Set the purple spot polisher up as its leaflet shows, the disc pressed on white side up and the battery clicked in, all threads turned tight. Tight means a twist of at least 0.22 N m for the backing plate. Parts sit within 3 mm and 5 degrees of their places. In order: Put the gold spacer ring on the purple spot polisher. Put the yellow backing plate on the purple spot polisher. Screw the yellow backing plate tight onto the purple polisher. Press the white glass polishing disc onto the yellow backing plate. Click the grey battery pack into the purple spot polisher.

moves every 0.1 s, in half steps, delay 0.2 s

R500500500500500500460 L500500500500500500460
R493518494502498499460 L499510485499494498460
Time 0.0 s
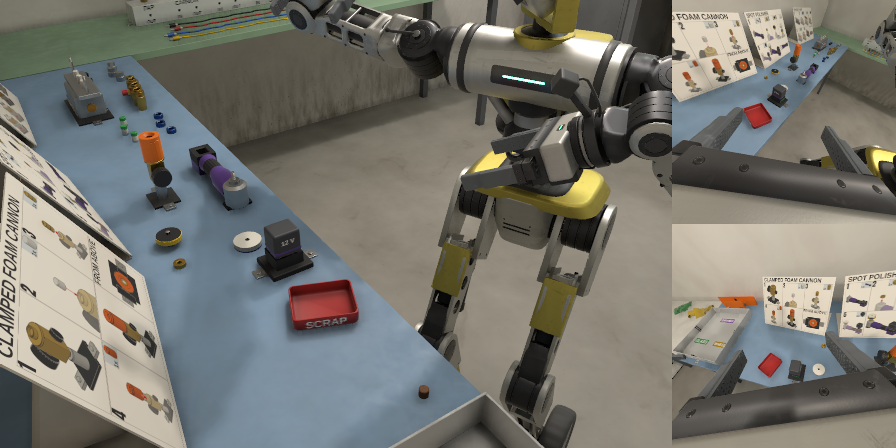C535 R485566493449548429419501558110e484585581 L546601426423544546552502585110e639629403

R484544485506494498460 L498524460500486494460
R473572474509492495463 L497540435500478489478
R468588467511490494500e455616412 L498550420500472487500
R467598463512490493500e483610442 L498554413499468485500
R465598464512490493500e509588479 L499552411499468485500
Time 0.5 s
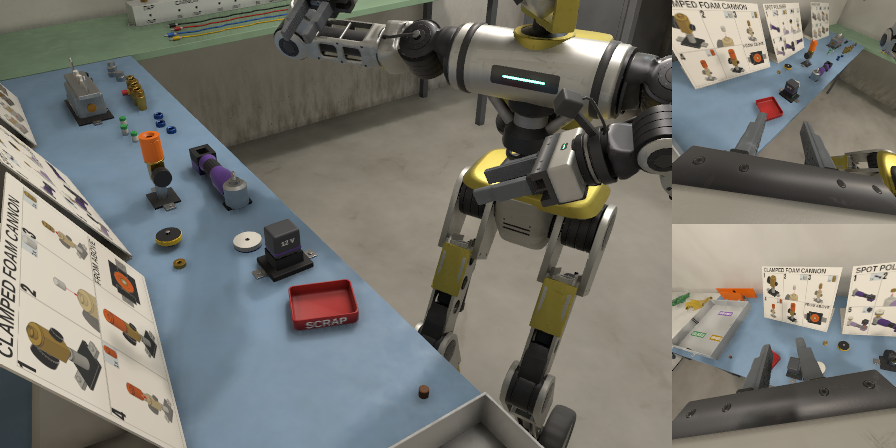C535 R481577489454553428416501555033e477597571 L546607416420548537542500591048e642629404

R466596459513490495500e518572496 L499552411499468485500
R467594452513490495500e516558496 L499554411499466485500
R471590445511490496500 L500554413499466485500
R473586440509490497500 L500554413499468485500
R475582433509492497500 L500552413499468485500
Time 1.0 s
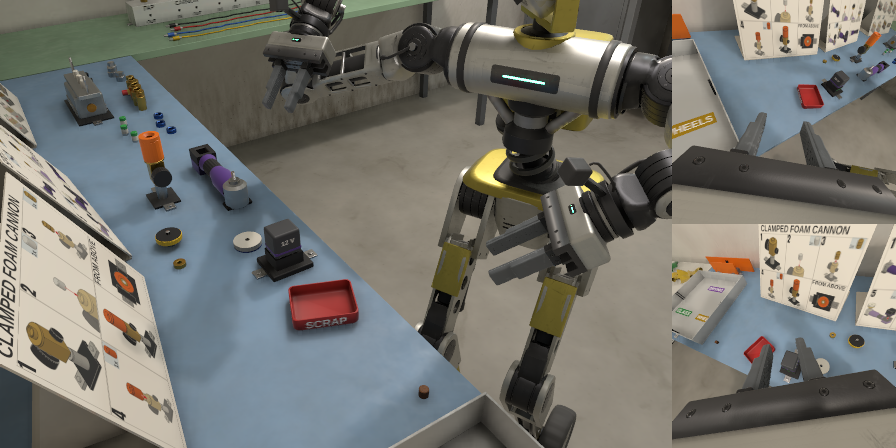C535 R472603478464563431411500546033e477620563 L545622393420559512513497599048e646629404

R477578427509492497500 L500554413499468485500
R482574423507492497500e491520452 L502552414497468486500
R487574424507492497500e496536437 L502552414497468486500
R503576445507494497500e504534460 L502546425500472487500
R530576483506494498500e515526501 L502536442499478492500
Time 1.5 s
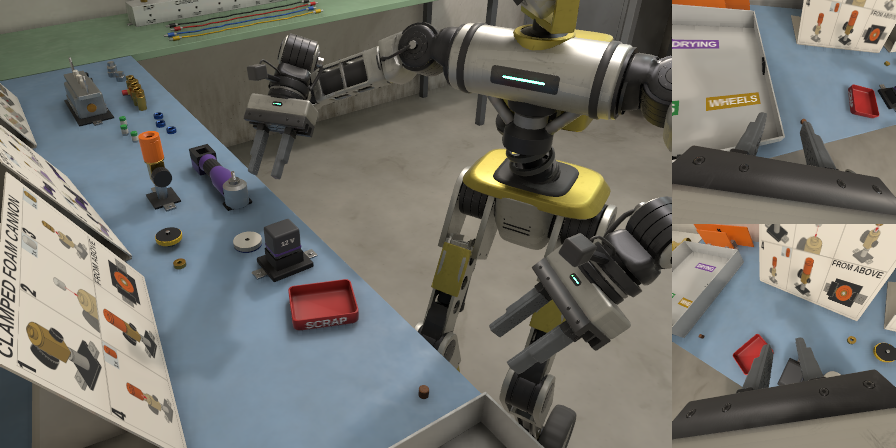C535 R466624459472570434408500539033e477625557 L545636370429569489484498599048e644628404

R544562516504496499500 L502518465499486496500
R543536531 L501508487499494498500
R529516526
R513504512
hold
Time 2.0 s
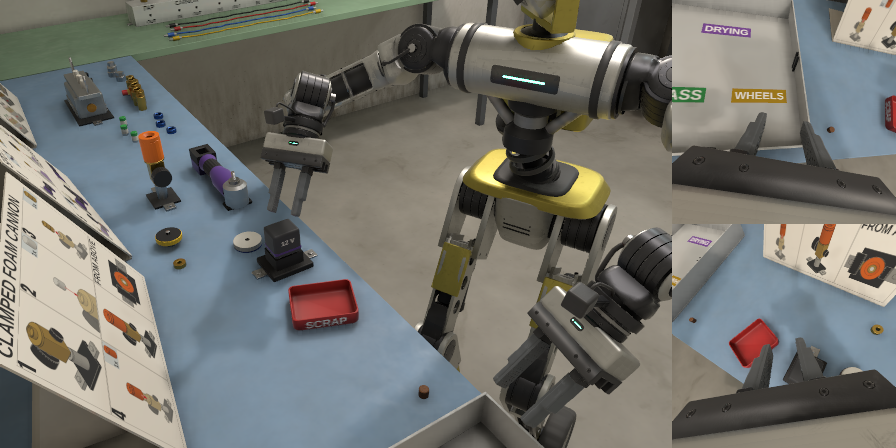C535 R474640459475573436406499535033e480631557 L546642359435573480470500595048e640628403

hold
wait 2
B499500496
B495500485
B489500471
R500500504 L499498503 B484501457
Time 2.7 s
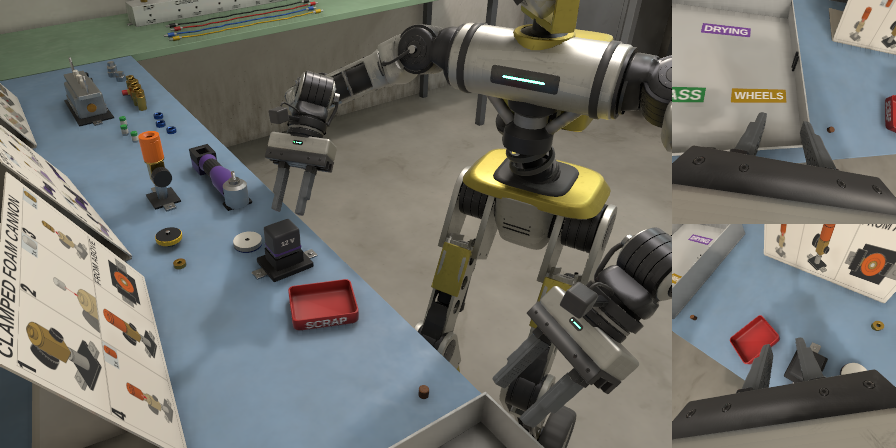C535 R475640460475573436407500536033e481631560 L545643359435573480470500595048e640628403

L497498503 B480501445
B477501435
B475501429
L498498501 B474502426
R500500500 B473502426
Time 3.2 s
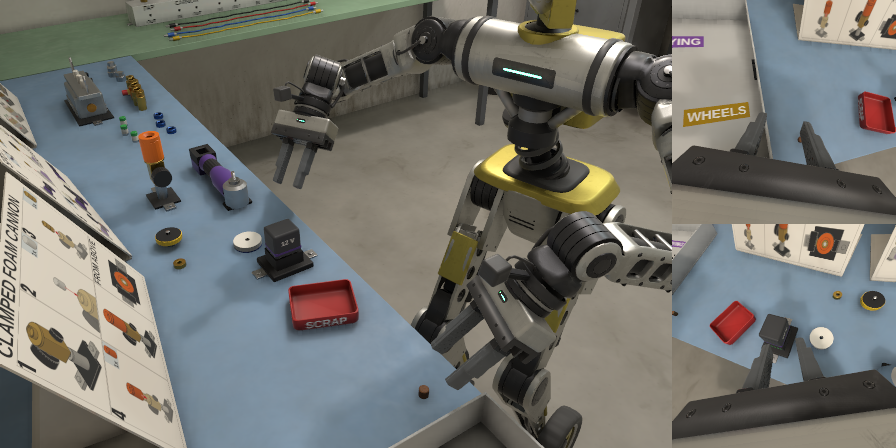C535 R473640487465573441414500551033e496630585 L525643376432573491487500599048e626628404

B474502428
B477502434
B480501443
L501500497 B484501455
B489500469
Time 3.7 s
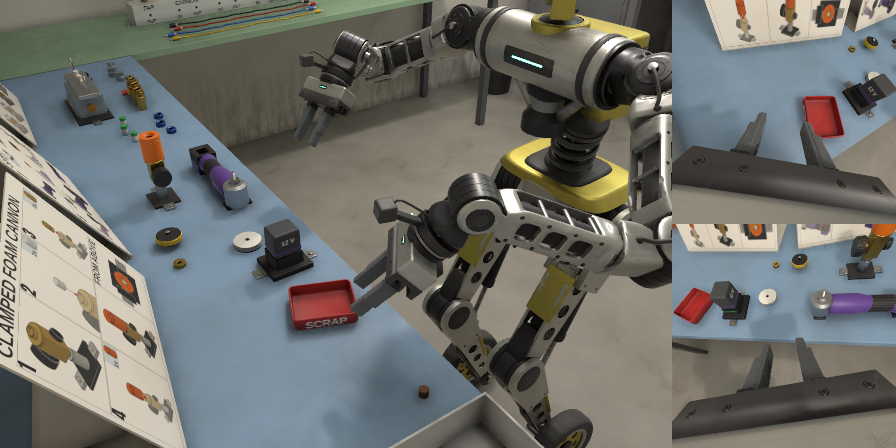C535 R480640530451573452430500572033e528630618 L501642409432573509513500599048e605628409

R499500498 L503500497 B494500483
R499500496 B501500491
R499500496 L501502497 B510500485
L497502499 B521499469
R497504503 B531499453
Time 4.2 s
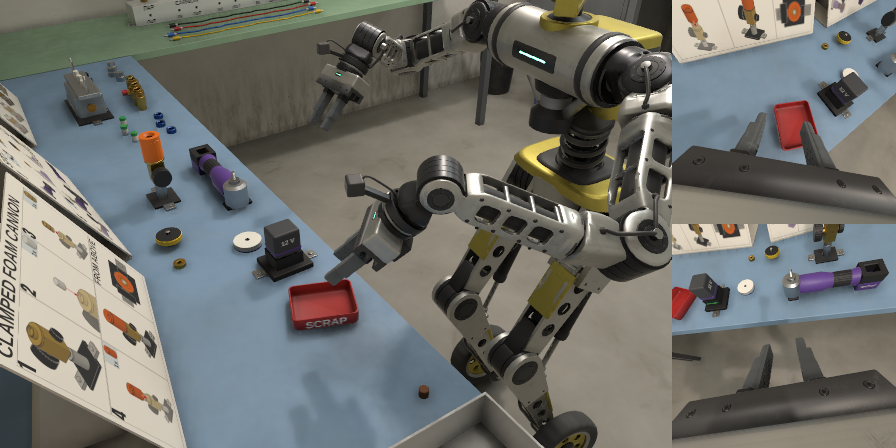C535 R486640546446573458438500579033e543630629 L494642423434573516524500597048e598628412

R499502503499500498500 L495502504 B538498441
R500500500 B542498433
L499500503 B544497430
R499502503 B543497432
B539497439
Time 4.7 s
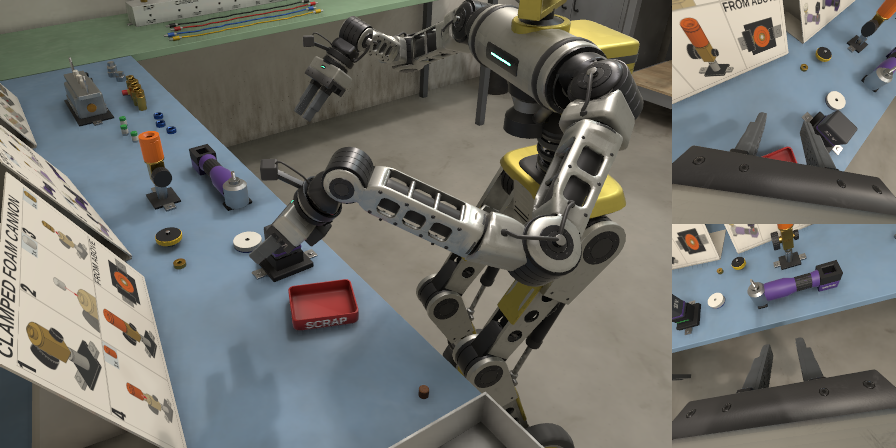C535 R475640563440573468453500588033e545630634 L462642441437573528540500591048e562628412

B532498449
B523499463
L503498497 B512500480
R501498497
L504498494
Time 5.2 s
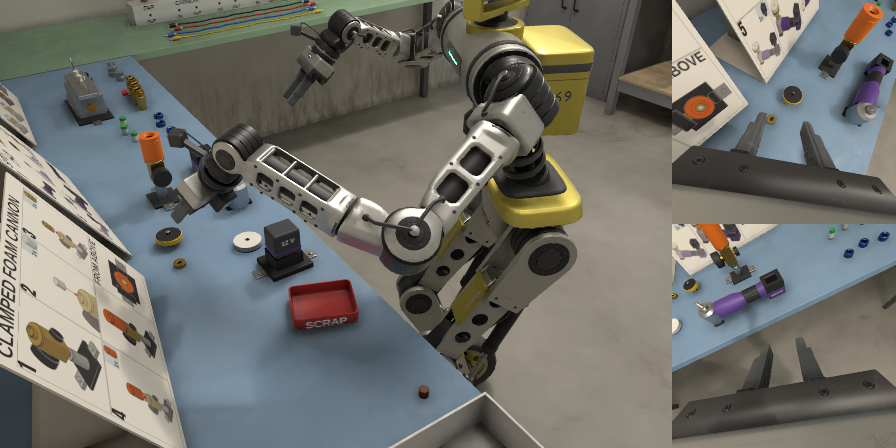C535 R467640586435573481472500596033e551630641 L428643469445573540558500581048e520628420

L501500497
hold
hold
hold
L491528499501500502500
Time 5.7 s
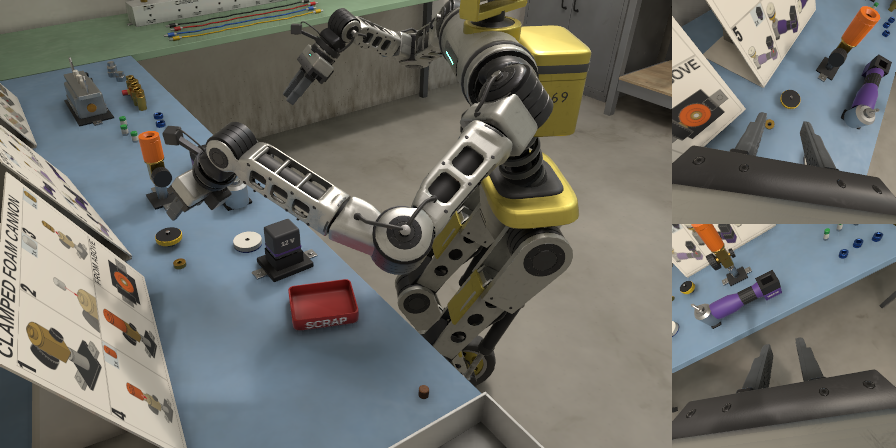C535 R467640587434573482473500596033e551630641 L428642470445573541559500581048e519628420

L482558496503500503500
L475584495504500505500
L473590495502498506500
L477580496502498506500
L483558496
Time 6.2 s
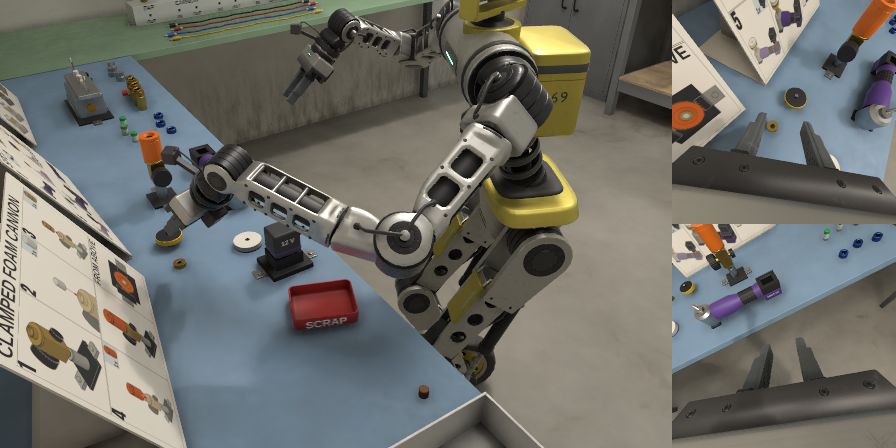C535 R467640587434573482473500596033e551630641 L424653470444571542559499581048e520632422

L490530497
hold
L500500500
hold
hold
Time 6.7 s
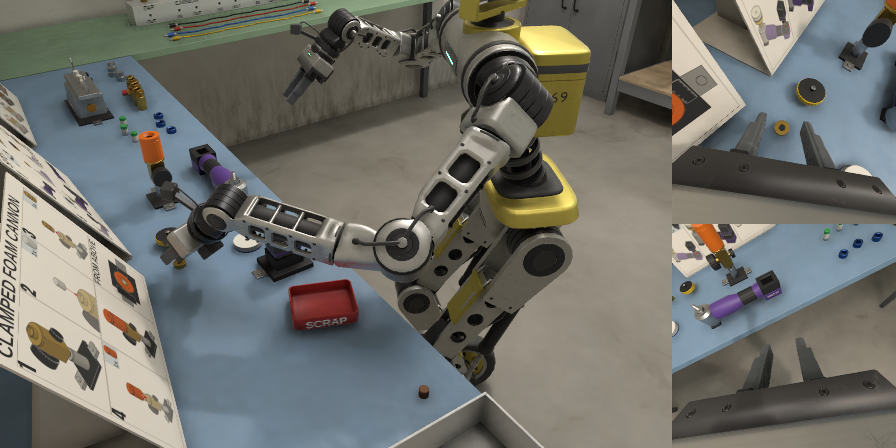C535 R467640587434573482473500596033e551630641 L420666469442569542559500581048e521636425

hold
L498520505
L493538509503500501500
L493540509
L493528505
hold
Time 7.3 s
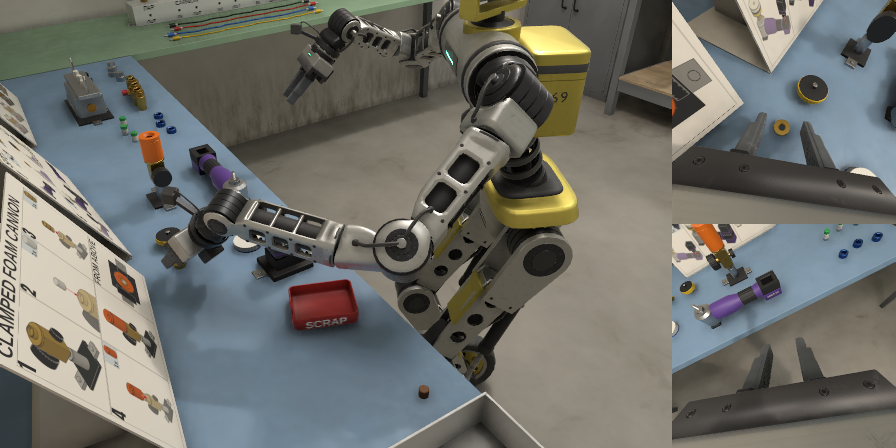C535 R467640587434573482473500596033e551630641 L420670470441569543559500581048e521638426

L498508501499500498460
L498508501499500498460
L501508504499500498470
hold
hold
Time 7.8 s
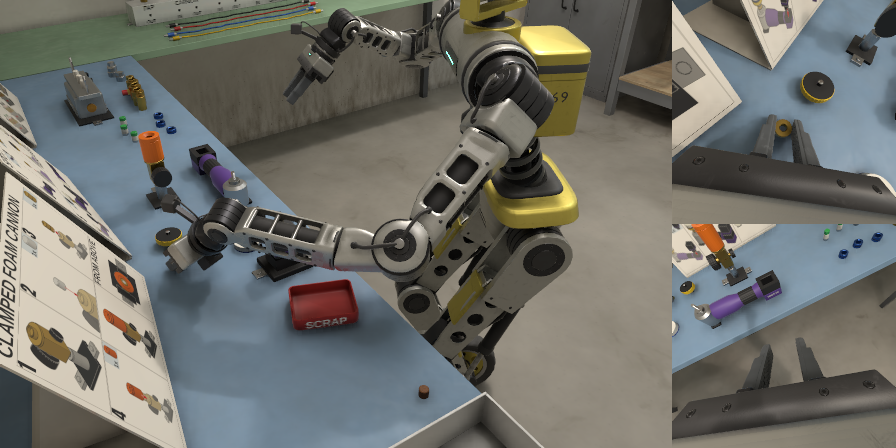C535 R467640587434573482473500596033e551630641 L419672470441568542558500581022e521639428

hold
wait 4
L501482504
L506458511
L513438529500504500500
L528442552500510500500
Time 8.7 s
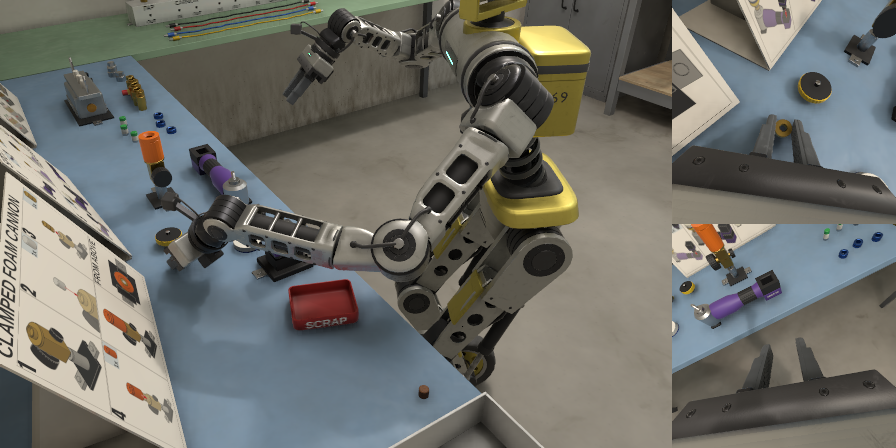C535 R467640587434573482473500596033e551630641 L419670471441569542558500581022e520638428

L537454572500512500500
L543466582500512500500
L545470588502514499500
L545470586502514499500
L547470585500514500500
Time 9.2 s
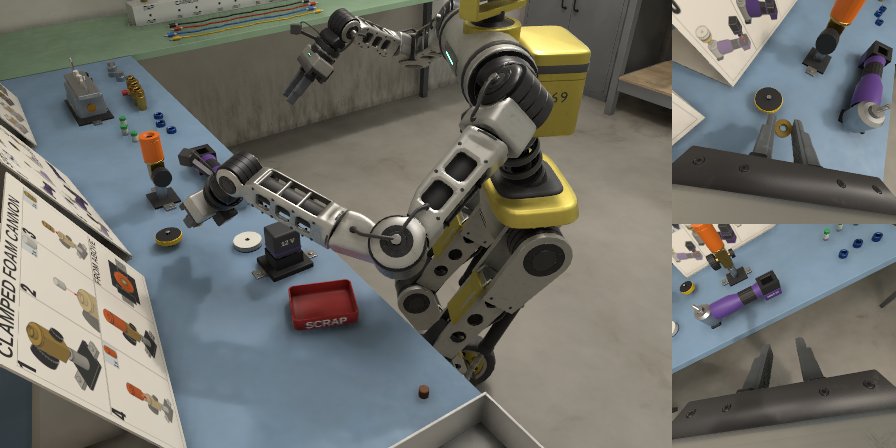C535 R467640587434573482473500596033e551630641 L428658487445569547565500576022e519636427

L547472585500514500500e487508528
L544472584500514500500
L543472580500514500500
L535476566500510500500
L526484546500508500500
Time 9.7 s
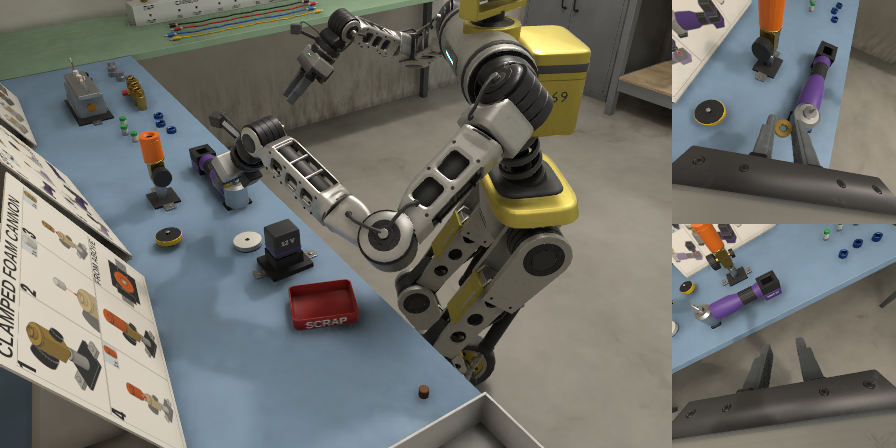C535 R467640587434573482473500596033e551630641 L440650510452569554574500567022e516638433

L514494525
hold
L500498500
hold
hold
hold
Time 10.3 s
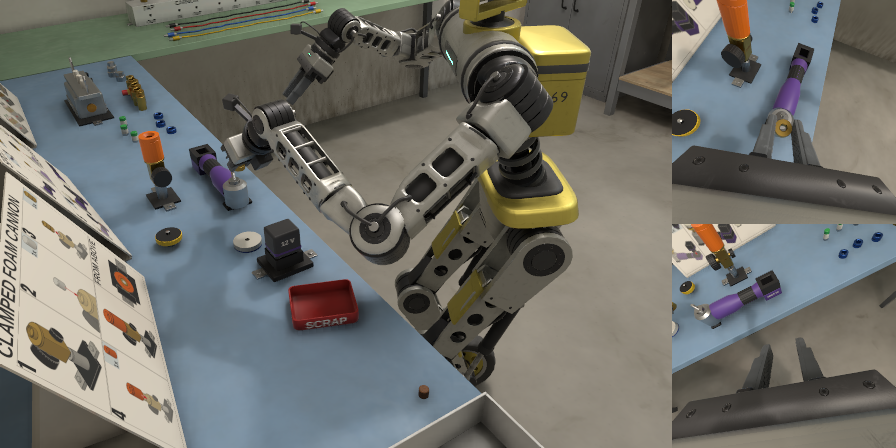C535 R467640587434573482473500596033e551630641 L445647518454569556577500563022e513638437

L485502516
L473506531
L476508532
L484512521
L493516509
L497520503
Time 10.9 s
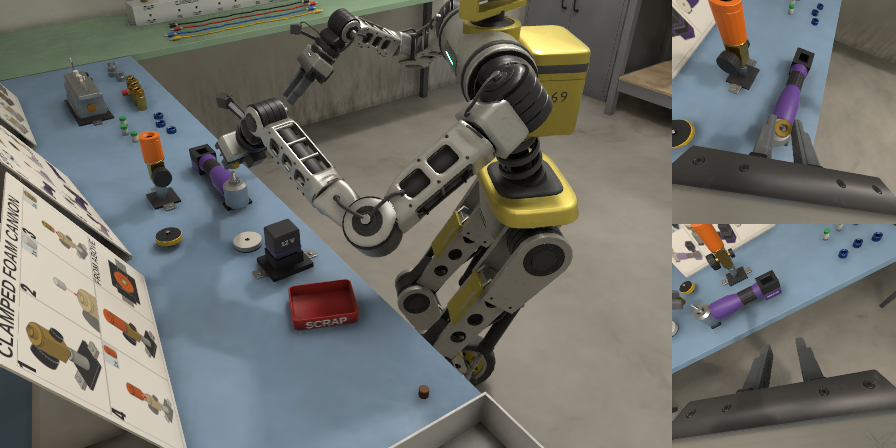C535 R467640587434573482473500596033e551630641 L441648523454569556577500563022e510637442

L500524500
L500526500
L500526500
L500522500
L500512500
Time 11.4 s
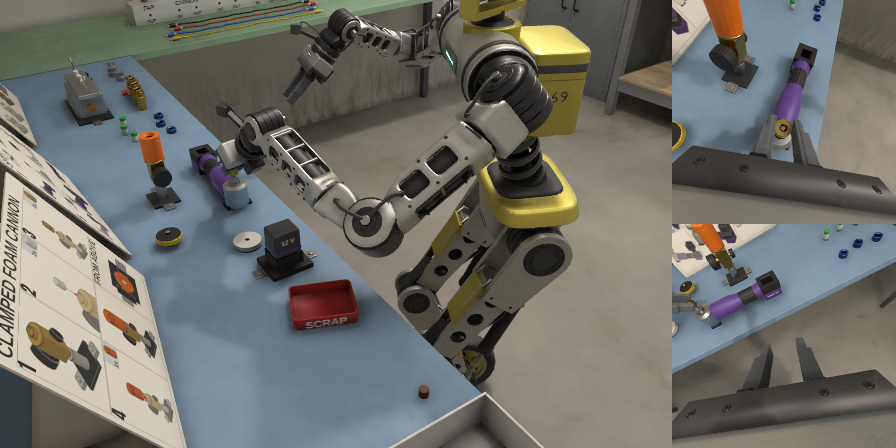C535 R467640587434573482473500596033e551630641 L439653524454569556577500563022e511639444

hold
hold
L500500500500500500525
hold
hold
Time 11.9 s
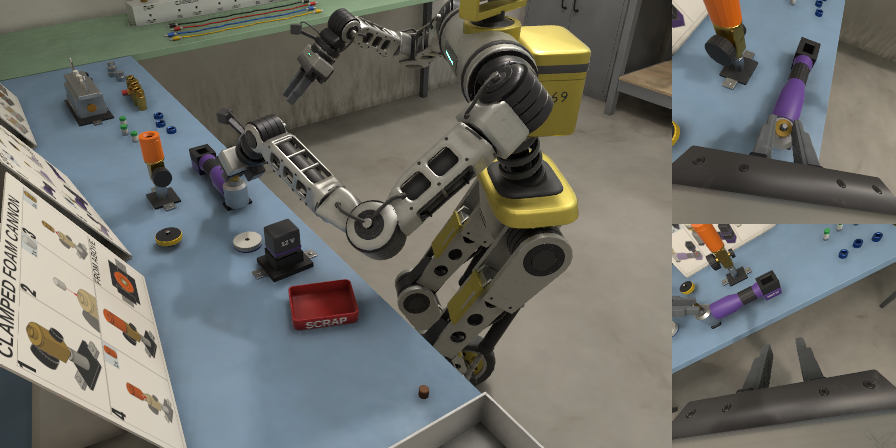C535 R467640587434573482473500596033e551630641 L439656524454569556577500563022e512640444

hold
R497500497 L502496499
R486502484500496500500 L503476497
R471504468500494500500 L507454491
R455506453500490500500 L520440486497500499500
R446508441500486500500 L531438480496500495529
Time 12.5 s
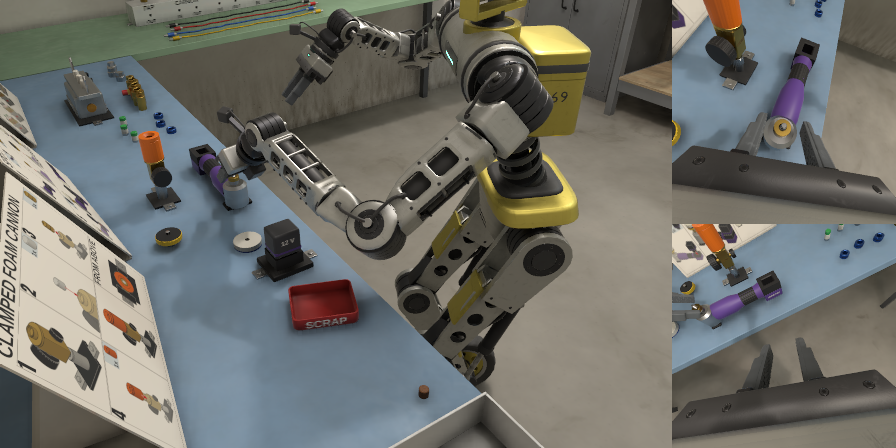C535 R466640586435573481472500596033e549631640 L440655524454569556577500563047e512639443

R445508437500486500500 L535450480493500494500
R447506439500488500500 L532468484494500496500
R457504452501490502500 L521486492497500497500
R468504467501492502500
R484502485
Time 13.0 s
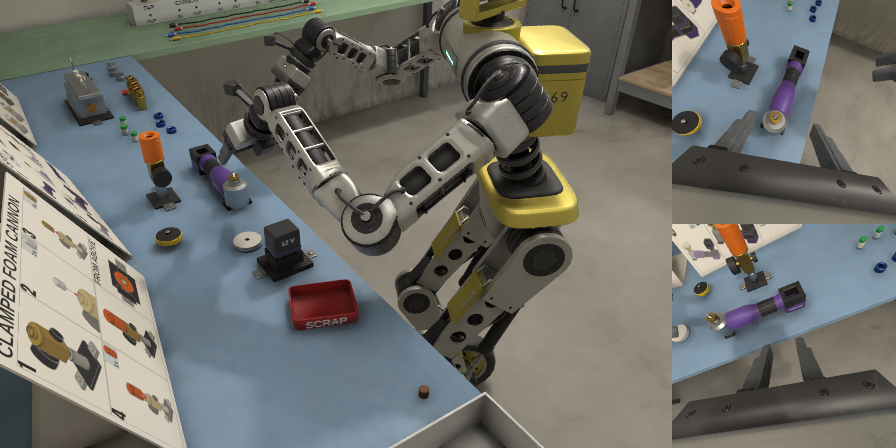C535 R452642571437574474462500593033e532637628 L447641520456572553577500564076e510634439

hold
R502500499
hold
hold
hold
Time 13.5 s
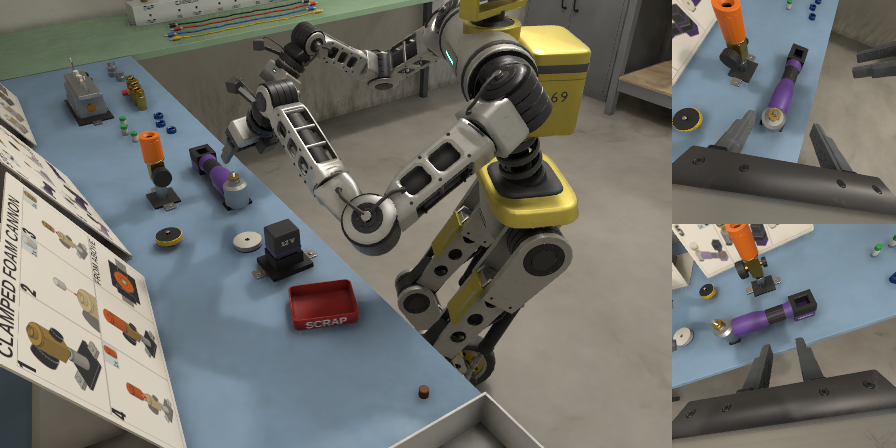C535 R448642567438573472459500591033e528638625 L448641519457573553577500564076e510634439

B504500500
B516500501
B533500501
B545500501
B548500501
B542500501
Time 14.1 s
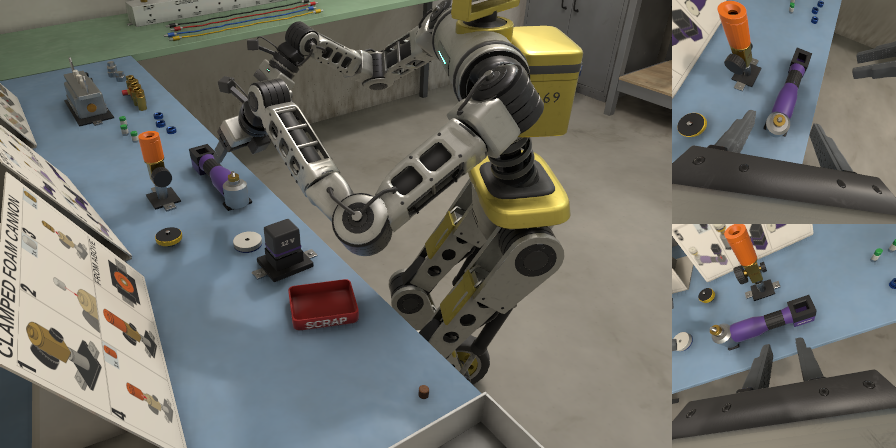C535 R442642566437573472459499591033e521638625 L442640519456573553577500564076e504634438

B528500501
hold
hold
hold
hold
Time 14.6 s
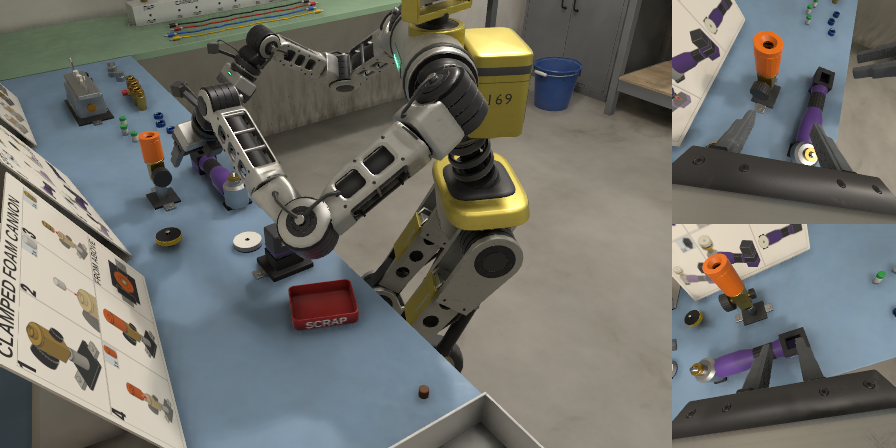C535 R423643566438573472459500591033e503638624 L423641518457573553577499564076e486634438

hold
hold
R484512502499500503500 L496508489495496493500
R467524504497500503500 L491520476491490486500
R465526504497500503500 L487528466487484481500
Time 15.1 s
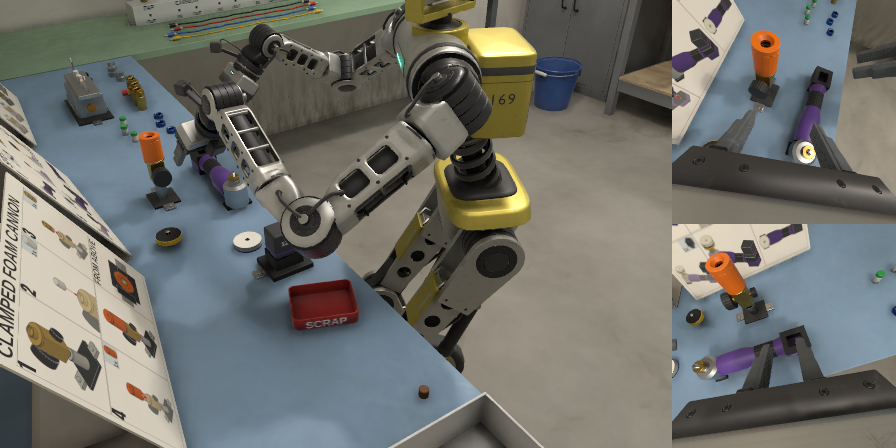C535 R424642566438573472459500591033e504638624 L424641518456573553577500564076e487634438

R472520504500500504500 L487530460483482478500
R484512502 L486530456483482477500
L486532456483482477500
L487532458483482477500
L487532458483480477500
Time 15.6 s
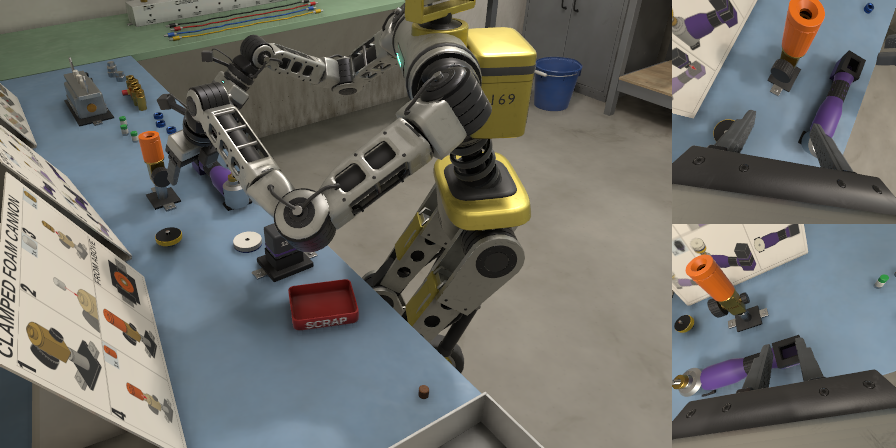C535 R417648567436571471459500591033e503640622 L421648509464585538567496574076e484630439

L487530458483480477500
L487532458483482477500
L487530458483482477500
L487530458483482477500
L487528460483482477500
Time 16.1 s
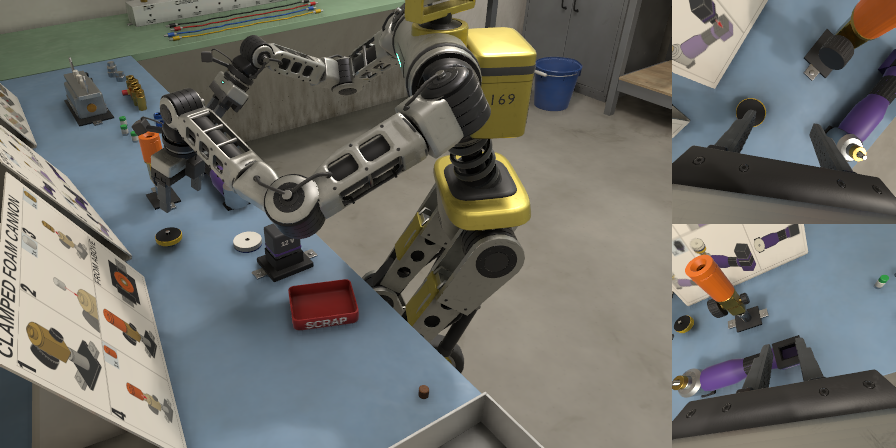C535 R417648566436571471459499591033e503640622 L417656498479596519553495585076e480626443

L490528461483482478500
L492522467487486483500
L494516477491490488500
L495508487495494493500
hold
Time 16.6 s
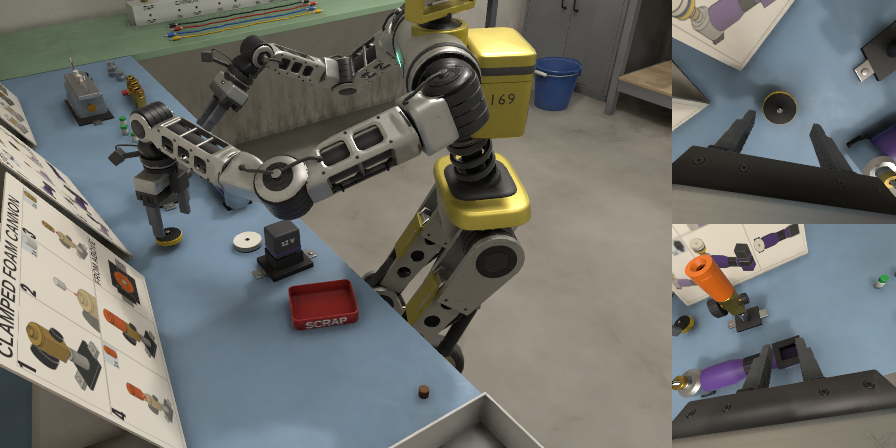C535 R417648566436571471459499591033e503640622 L414664488497600503538499593076e476621449

hold
hold
L497524503498500501500
L492548507
L488552509
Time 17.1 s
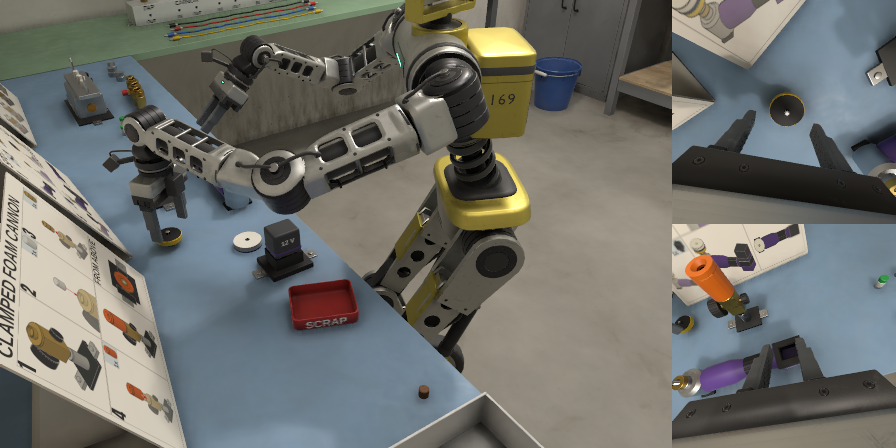C535 R417648566436571471459499591033e503640622 L413665486500600500535500594076e475620451

L489538506
L494520502
L498508501
hold
hold
